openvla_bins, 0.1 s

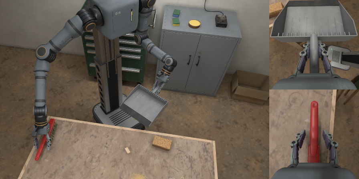R -535 334 1337, -7 95 31, -100 -8 4, 58. L 138 21 1568, -45 87 18, -77 -49 40, 20. Camera 1299, 3 -64 -76

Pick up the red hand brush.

128 128 128 128 128 128 140 128 128 128 128 128 128 0
